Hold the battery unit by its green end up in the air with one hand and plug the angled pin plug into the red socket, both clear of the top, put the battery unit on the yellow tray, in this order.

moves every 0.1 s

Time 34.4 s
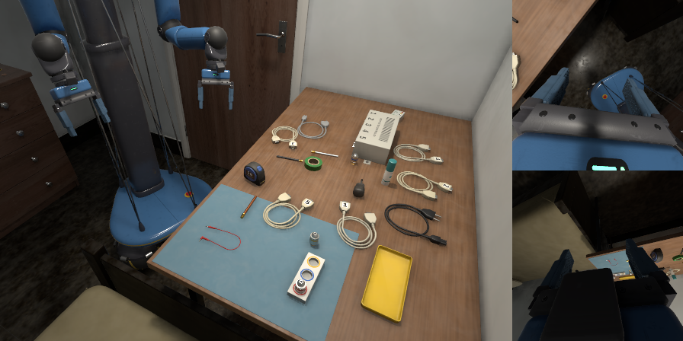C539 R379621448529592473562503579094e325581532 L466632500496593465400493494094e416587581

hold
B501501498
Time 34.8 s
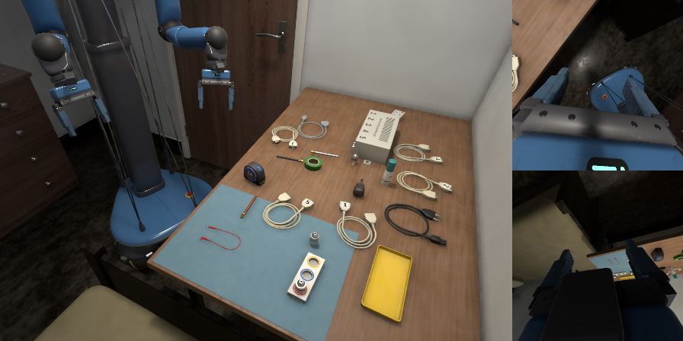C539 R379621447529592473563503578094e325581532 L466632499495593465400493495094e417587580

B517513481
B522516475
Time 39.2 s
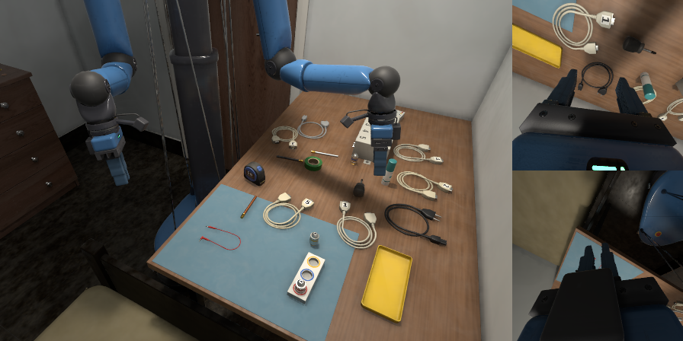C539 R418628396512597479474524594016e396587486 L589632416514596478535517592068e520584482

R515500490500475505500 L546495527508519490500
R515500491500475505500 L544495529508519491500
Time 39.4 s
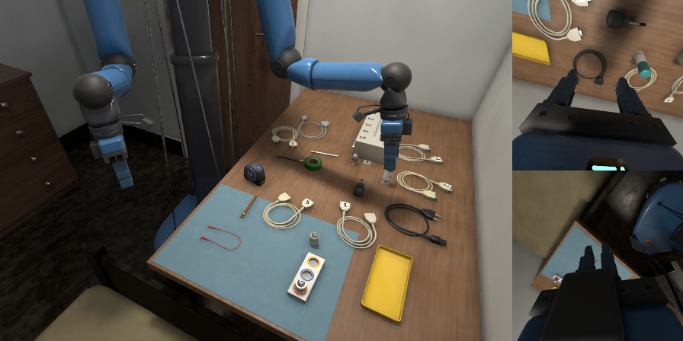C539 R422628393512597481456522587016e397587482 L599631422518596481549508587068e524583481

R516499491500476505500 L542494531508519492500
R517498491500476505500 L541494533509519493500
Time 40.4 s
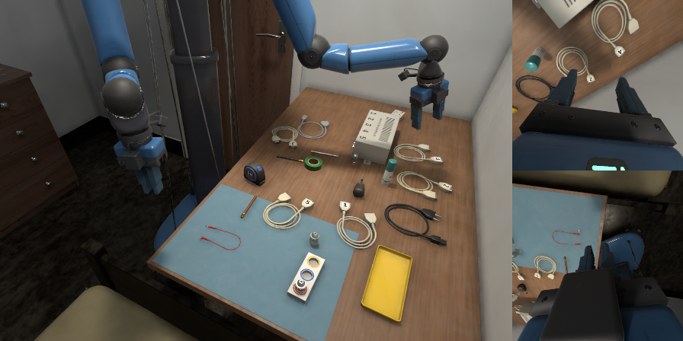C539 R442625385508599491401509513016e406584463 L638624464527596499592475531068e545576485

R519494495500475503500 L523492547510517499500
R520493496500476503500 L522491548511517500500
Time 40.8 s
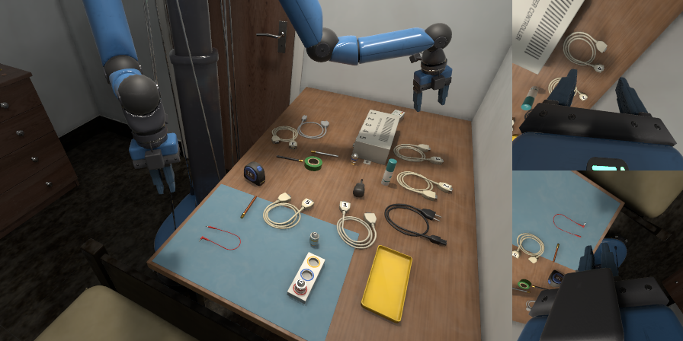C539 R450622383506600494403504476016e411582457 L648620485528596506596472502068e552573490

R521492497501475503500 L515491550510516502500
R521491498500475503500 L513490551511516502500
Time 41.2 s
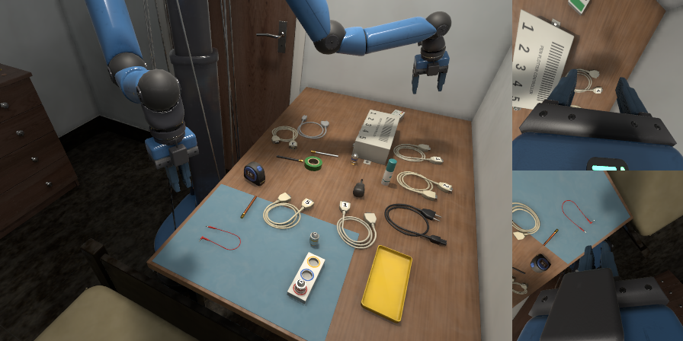C539 R459618382503600497419501441016e417578451 L653616508526595515594478474068e558569497

R521490499501476502500 L506490552509516504500
R520490501501476502500 L504490552509516504500
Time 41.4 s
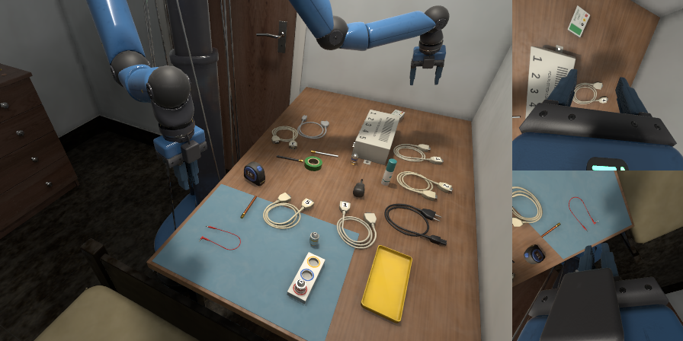C539 R464616382502600499432500427016e420576448 L655614519525595518591483461068e560567501

R518491501501478502500 L502490552509516505500
R516492501501481502500 L500490551509515506500
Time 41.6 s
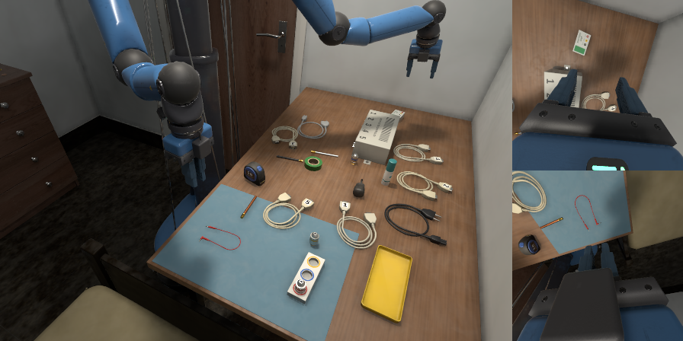C539 R468615382501600500444500417016e423575447 L655612531524595521586490450068e562565505

R511494501501487501500 L498490546508513505500
R507496501500493500500 L497491539507511504500
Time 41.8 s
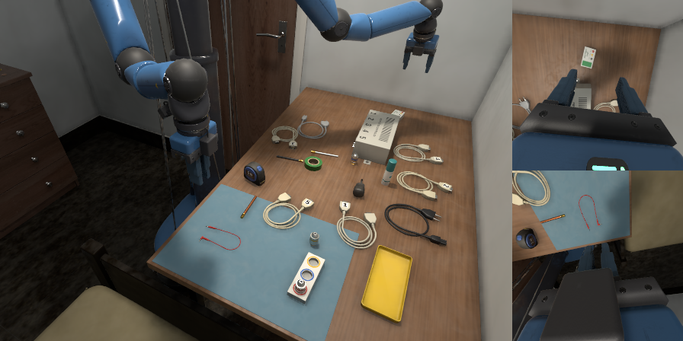C539 R470613382500600500452500413016e425573445 L655610540523594524581496441068e564564509

R503498500500497500500 L497494527505508503500
L498496516503505502500
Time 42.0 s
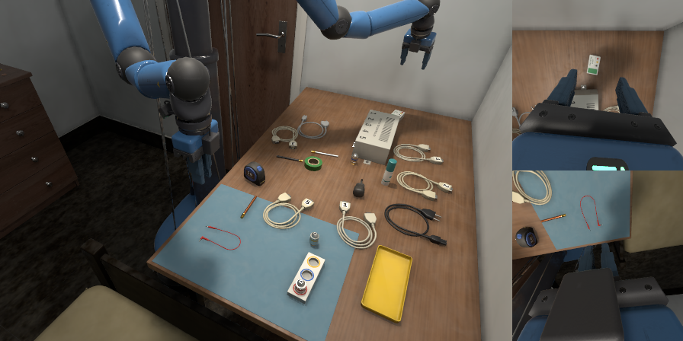C539 R471613382500600500453500412016e425573445 L654609546522594526578499437068e564563511

L499498507
L500499502
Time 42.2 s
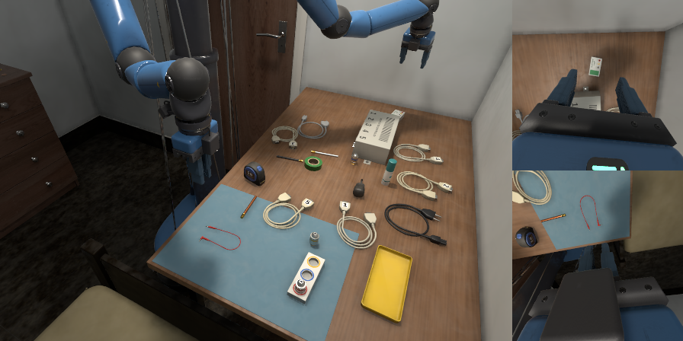C539 R471613382500600500453500412016e425573445 L654609547522594526577500436068e564562512

hold
hold
R500501501 L500501500
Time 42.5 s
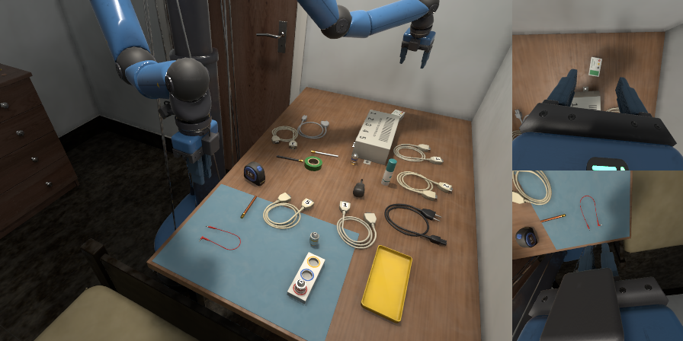C539 R471613382500600500453500412016e425573445 L654609547522594527577500436068e564562512

R500505501e500505500 L500504500e501505500
R500510500e500511500 L500510500e501511500
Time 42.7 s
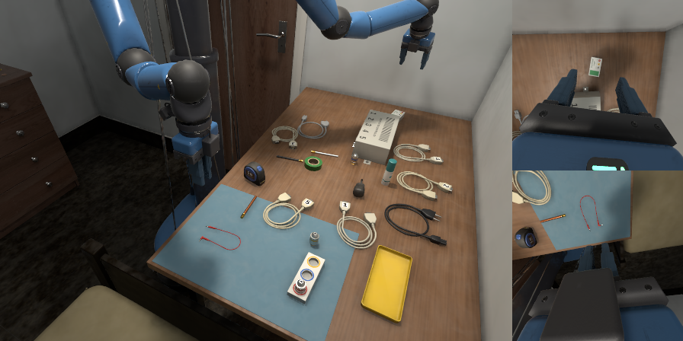C539 R471615382500600500453500412016e425574445 L654610547522594527577500436068e564563512

R500515500e500516500 L500515499e500516500
R500520499e500519500 L500520499e500519500
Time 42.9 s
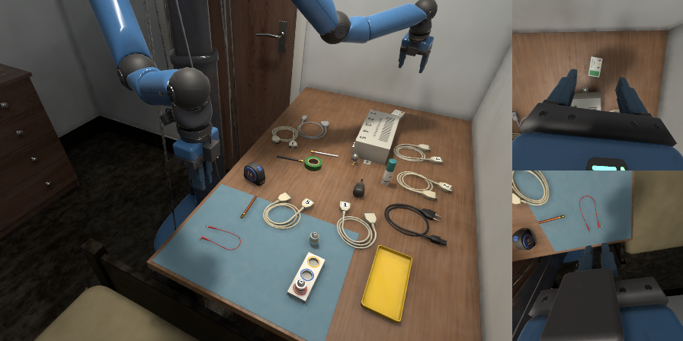C539 R471619382500600500453500412016e425577445 L654614547522594527577500436068e564566512

R500525500e499521501 L500524500e500521500
R499525500e499521501 L500525500e500521500
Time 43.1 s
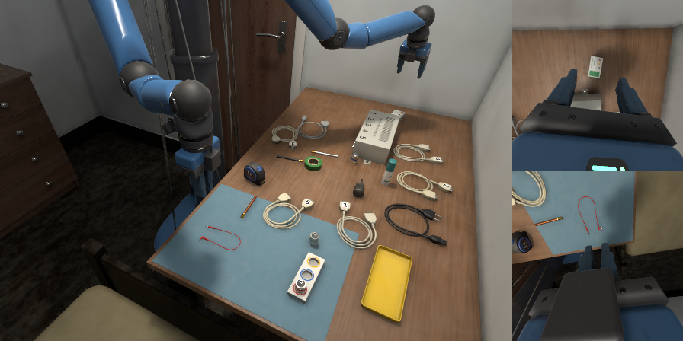C539 R471625382500600500453500412016e425582445 L655620547522594527577500436068e564571512

R499521500e500520500 L499522500e500520500
R500518500e500519500 L499518500e500519500
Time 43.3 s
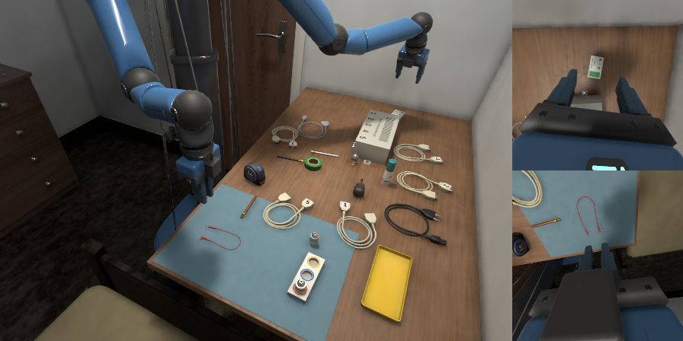C539 R471629382500600500453500412016e425586445 L654625547522594527577500436068e564576512

R500518500e500519500 L500518501e501519500
R500519500e500520500 L500520500e501519500
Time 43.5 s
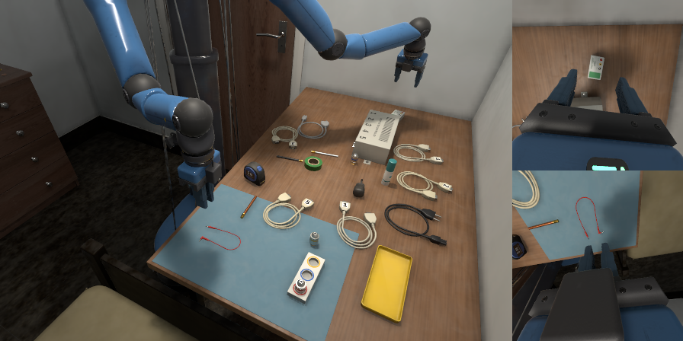C539 R471634382500600500453500412016e425590445 L655629547522594527577500436068e564580512

R500519500e500520500 L499520500e500520500
R500518500e500520500 L500517500e500519500
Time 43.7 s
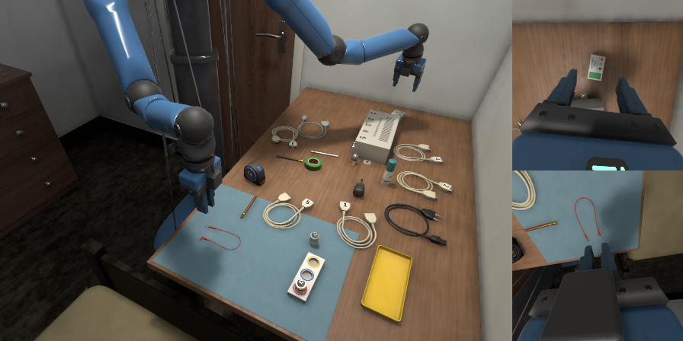C539 R471638382500600500453500412016e425595445 L654633547522594527577500436068e564584512

R500519500e500520500 L500518500e501519500
R500520500e500520500 L500520500e501520500
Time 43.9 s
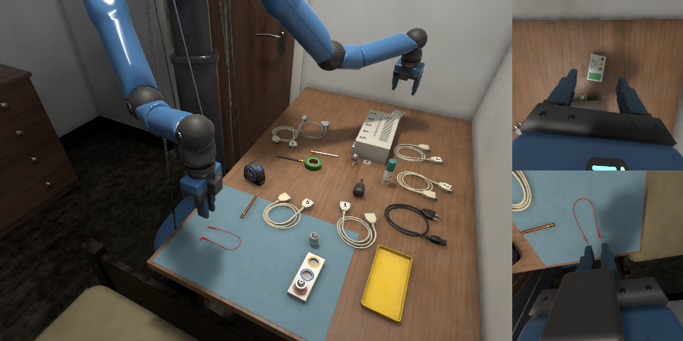C539 R471642382500600500453500412016e425599445 L655637547522594527577500436068e564588512

R500520500e500520500 L500521500e500520500
R500519500e500520500 L500519500e500520500
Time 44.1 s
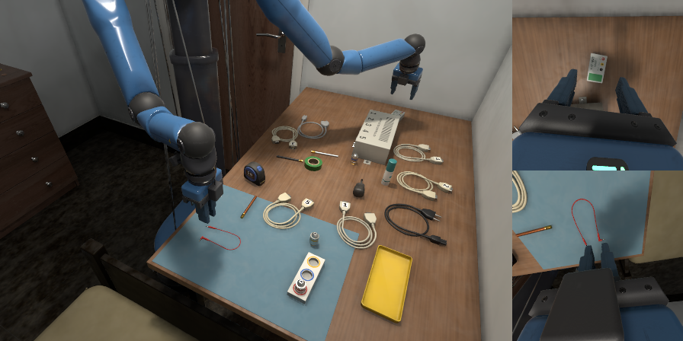C539 R471647382500600500453500412016e425604445 L655642547522594527577500436068e564593512

R500520500e500520500 L500519500e500520500
R499519500e500520500 L499519500e500520500
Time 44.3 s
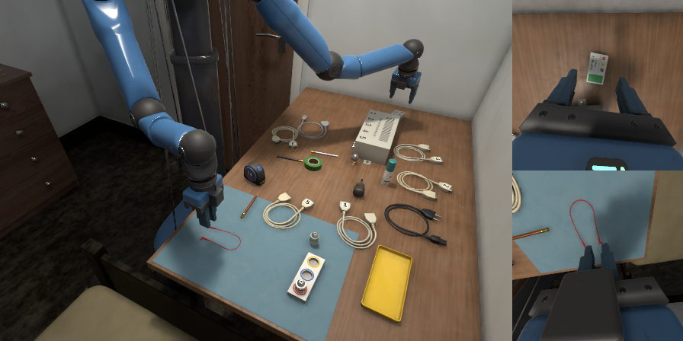C539 R471651382500600500453500412016e425608445 L655647547522594527577500436068e564597512

R499519501e500520500 L499519500e500519500
R500518501e500520500 L500518500e501519500
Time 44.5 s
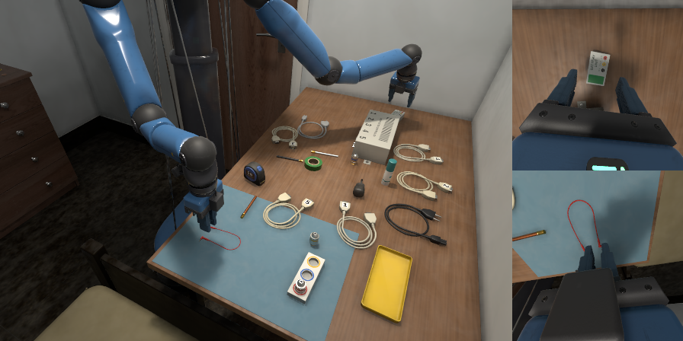C539 R471655382500600500453500412016e425612445 L654651547522594527577500436068e564602512

R500519500e500520500 L500519500e501519500
R500518500e500519499 L500519500e501519500
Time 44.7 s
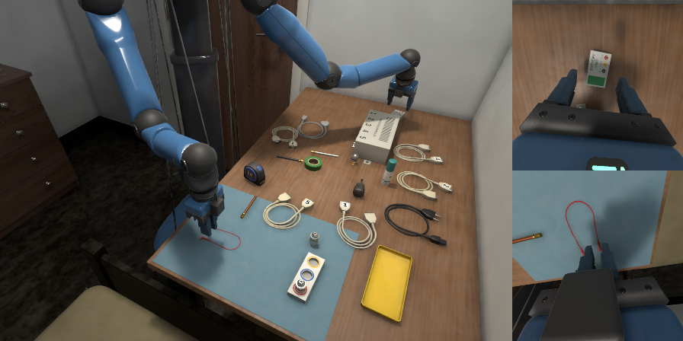C539 R471660382500600500453500412016e425617445 L654655547522594527577500436068e564606512

R500515500e501519499 L500516500e501519500
R500510500e501516499 L500509500e501515500
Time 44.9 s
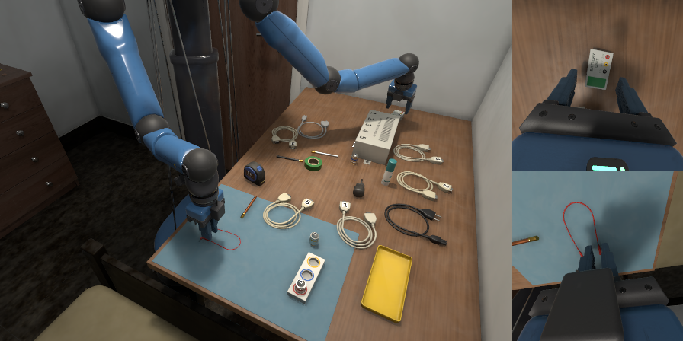C539 R471663382500600500453500412016e425621445 L654658547522594527577500436068e564610512

L500503501
hold
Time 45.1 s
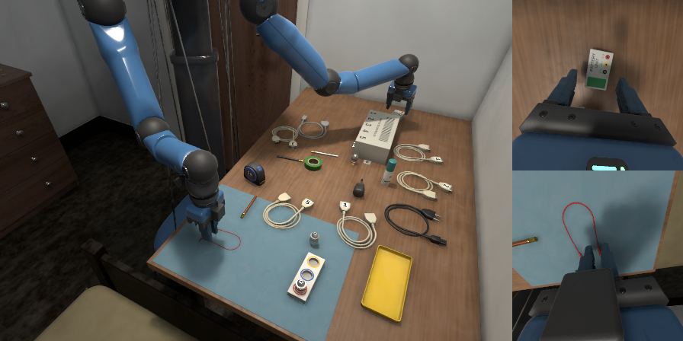C539 R471663382500600500453500412016e425623445 L655659547522594527577500436068e565612512

hold
hold
hold
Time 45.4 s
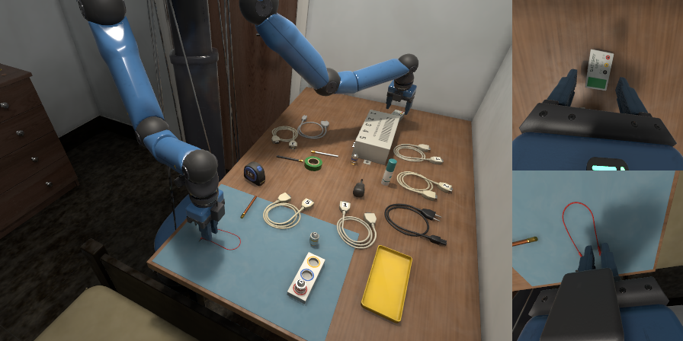C539 R471663382500600500453500412016e425623445 L655658547522594527577500436068e565612512

R499508500500499500500 L500510498
R498514501500498500500 L500519498
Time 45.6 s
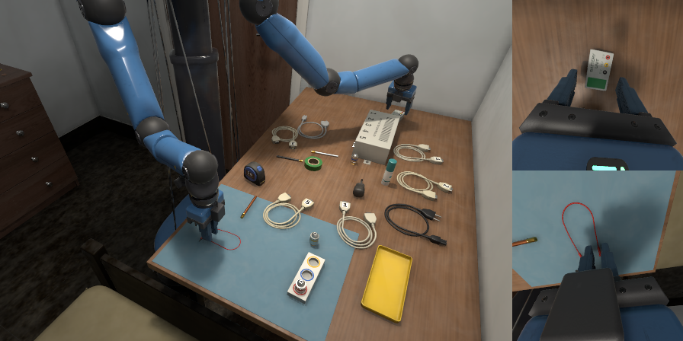C539 R470664382500600500453500412016e425623445 L655660547522594527577500436068e564612512

R498515501 L500522500
R499513500 L501519502
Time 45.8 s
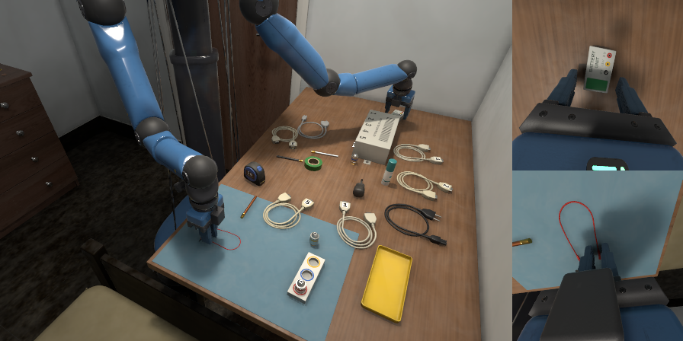C539 R470667382500600500454500411016e424624446 L655664546522594527577500436068e564612512

R500510500 L502514502
R500506500 L502509501
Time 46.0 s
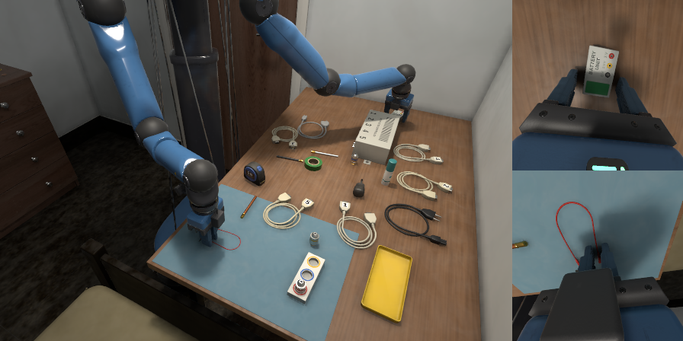C539 R470670382500600500454500411016e424624446 L655668547522594527577500436068e565612512

R500503501
L499501500
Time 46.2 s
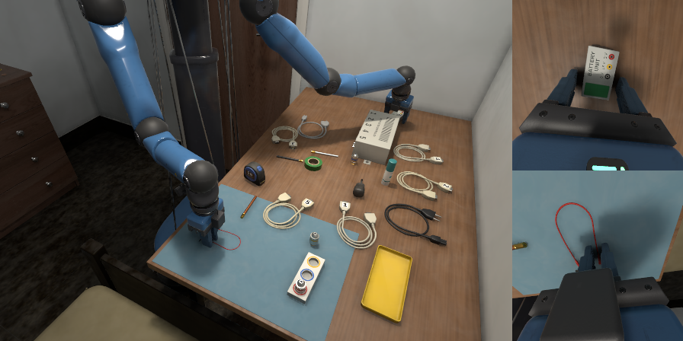C539 R470670382500600500454500411015e424624446 L655670547522594527577500436068e565612512

L499500500
hold
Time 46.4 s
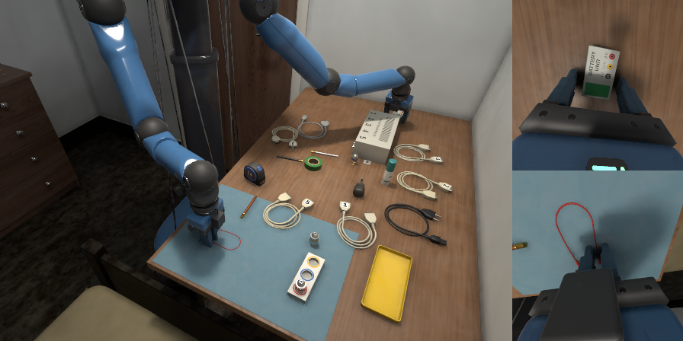C539 R470670382500600500454500411015e424624446 L655670547522594527577500436068e565612512

R499502500500500500484 L500500500500501500460
L500500500500501500460
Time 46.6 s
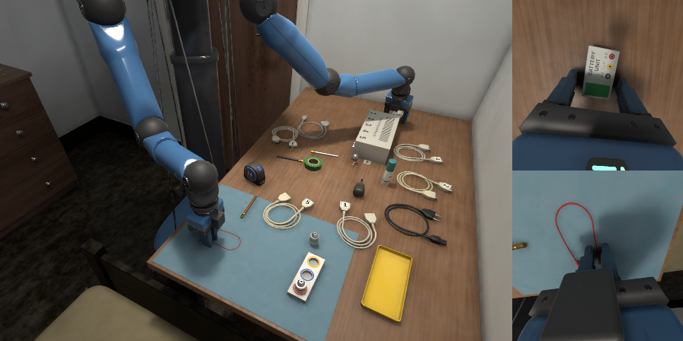C539 R470670382500600500454500411016e424624446 L655670547522594526577500436068e565612512

L500500500500500500460
L500500500500500500460
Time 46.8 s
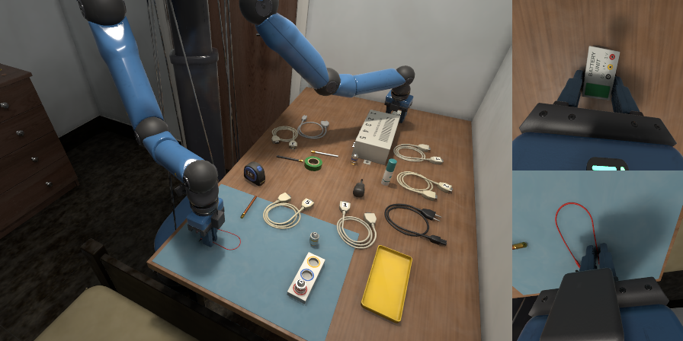C539 R470670382500600500454500411005e424624446 L655670547522594526577500436044e565612512

L500500500500500500460
R500502500 L500500500500500500490
L500500500500500500490
L500500499500500500490
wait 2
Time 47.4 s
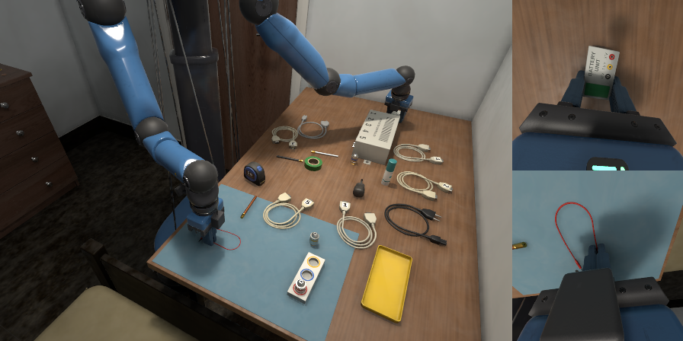C539 R470670382500600500454500411004e424624446 L655670547522594526577500436044e565612512

L500500500
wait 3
L502492500
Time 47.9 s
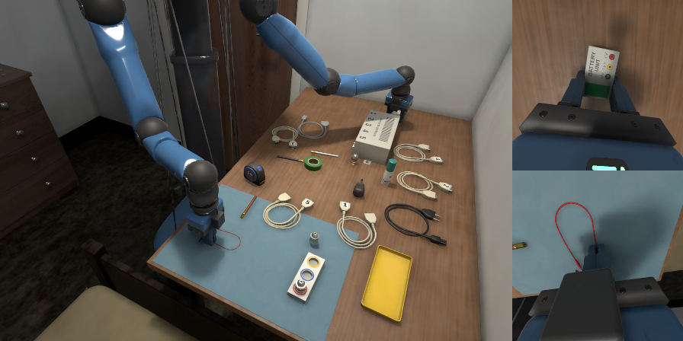C539 R470670382500600500454500411004e424624446 L655669547522594526577500436044e565612512

L504483499
L507470491499502499500
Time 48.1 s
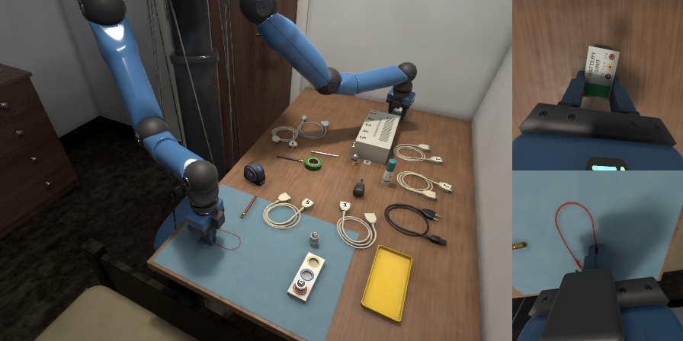C539 R470670382500600500454500411004e424624446 L656665547522594526576500435044e565611512

L509462481498504499500
L509462470497505498500
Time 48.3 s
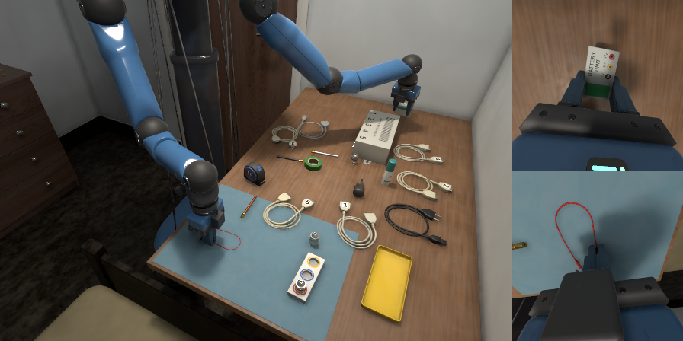C539 R470670382500600500454500411004e424624446 L658656542524594523574497433044e566611511

L509466461496507498500
L508473454496509498500
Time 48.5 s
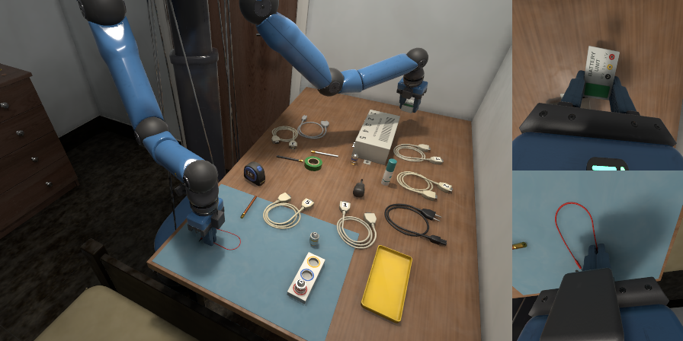C539 R470670382500600500454500411004e424624446 L660649532527594519570494429044e567611509

L507478451495510497500
L504483449495510497500
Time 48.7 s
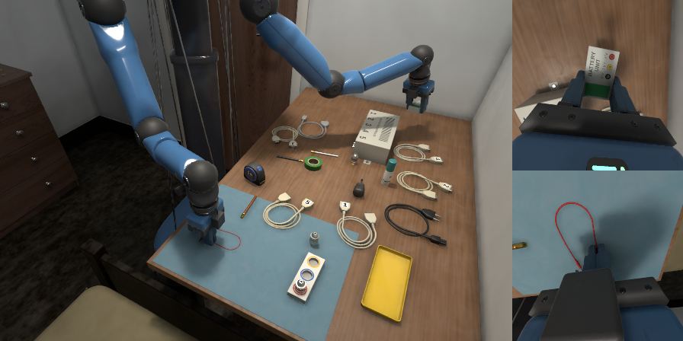C539 R470670382500600500454500411004e424624446 L661645521531594513564490424044e567611505

L501485448495510497500
L499487447495511498500
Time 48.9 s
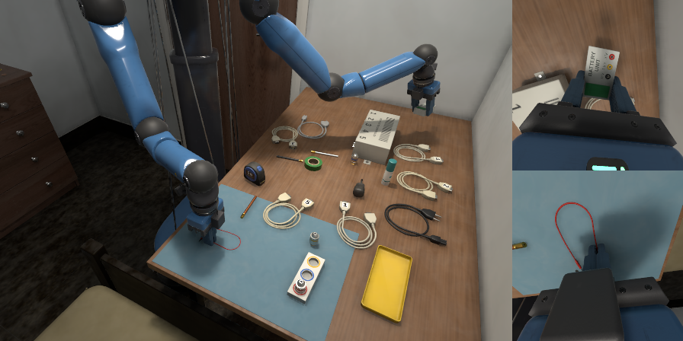C539 R470670382500600500454500411004e424624446 L661642510533594507558486419044e566612502

L497488447494511498500
L494489446494511498500
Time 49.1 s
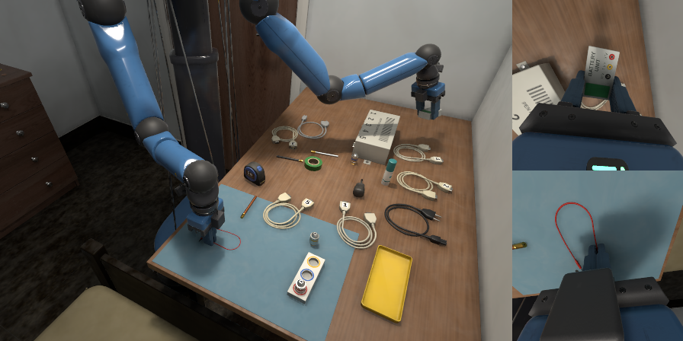C539 R470670382500600500454500411004e424624446 L660639498535594500550481416044e565613498

L492491446494511498500
L490492447494512498500
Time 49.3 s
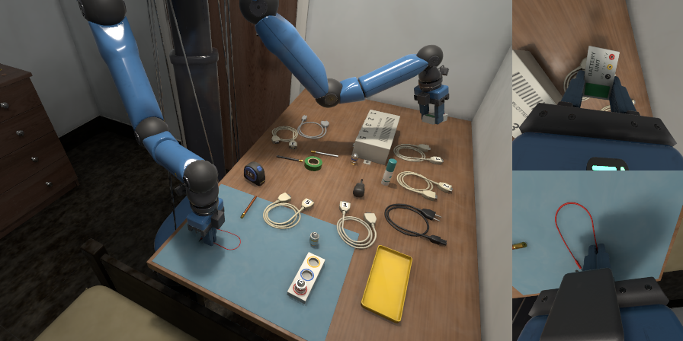C539 R470670382500600500454500411004e424624446 L658637486536593493542477412044e564614495

L488492448495512498500
L486492448495512498500
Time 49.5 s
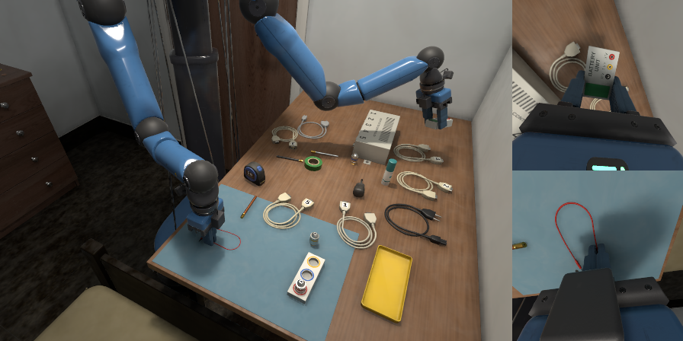C539 R470670382500600500454500411004e424624446 L655635475537592487534473410044e562616491

L483493448494512498500
L481493449494512498500
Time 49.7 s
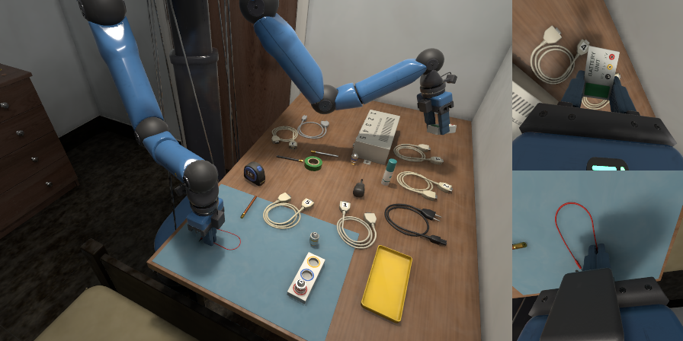C539 R470670382500600500454500411004e424624446 L651634463537591479525469408044e560617488

L479493450494512499500
L476493451494512499500
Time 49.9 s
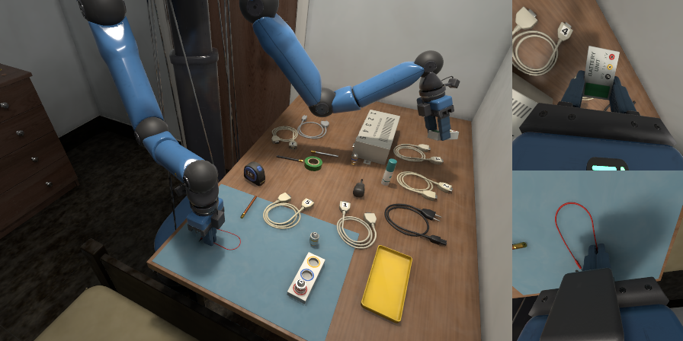C539 R470670382500600500454500411004e424624446 L646633452535589472516465408044e558618485

R500501500 L474494452494512499500
R501495499499500498500 L472494453495512499500
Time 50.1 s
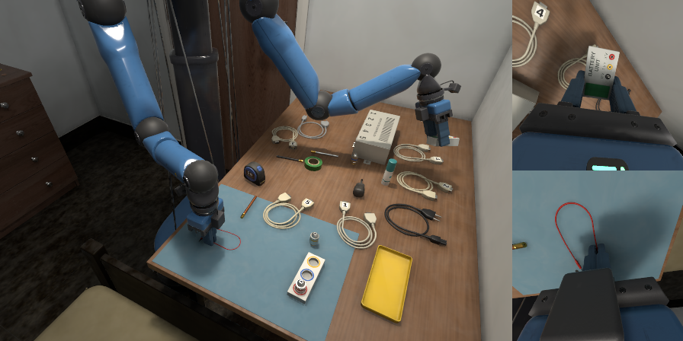C539 R470670382500600500454500411004e424624446 L640631442533588465508461408044e555620483

R503486497497500497500 L471494454495512500500
R505472495494500495500 L468493456494512500500
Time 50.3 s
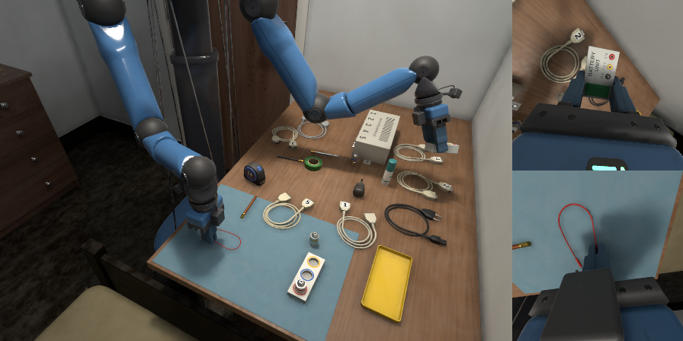C539 R471666381503600497454498411004e424624447 L633630432530586459499457410044e552621480

R507461494492501493500 L466494458494513500500
R508455494491502491500 L464493460494513500500
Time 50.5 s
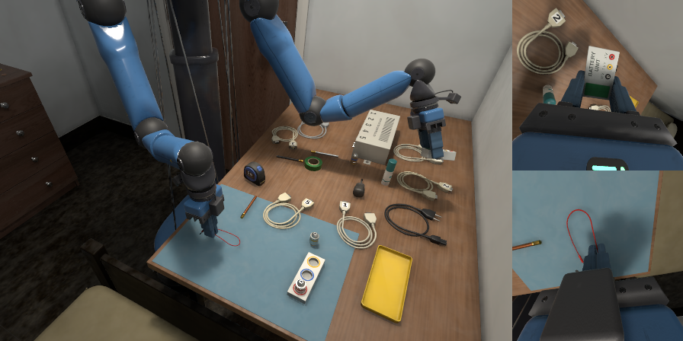C539 R473657380509599490453495412004e423625447 L625629422526584453490453412044e550622478

R510453494492502491500 L462493461494513500500
R512453494493503490500 L460494463494513500500
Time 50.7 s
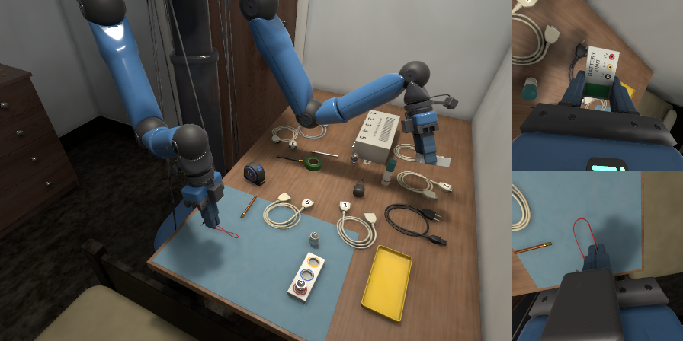C539 R475646379516597483451493413004e424624447 L617627414521582447482450416044e546624476

R516454494494503489500 L459494464494513500500
R520456494497504489500 L457494466494512501500
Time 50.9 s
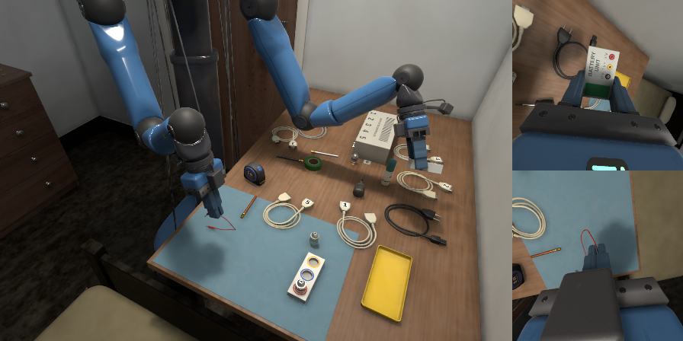C539 R479636377523595479448494415004e425623446 L607626406515580442474446420044e543625474

R524458493500505489500 L456493469494512501500
R529461492503506489500 L455493471494513501500
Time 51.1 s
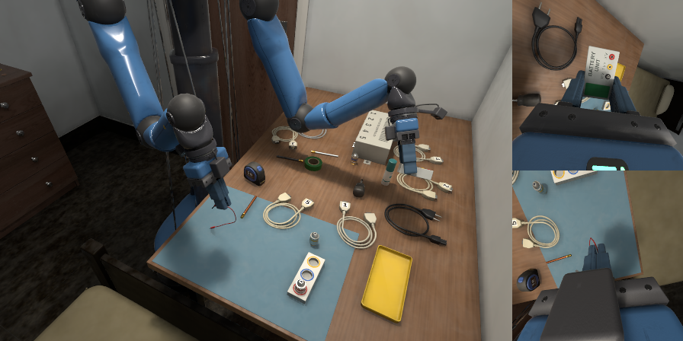C539 R484627376530593478444499417004e428620442 L597625400509577437467443425044e540626473

R532464491505506489500 L453493473494514501500
R535466492507506489500 L451493475494514502500
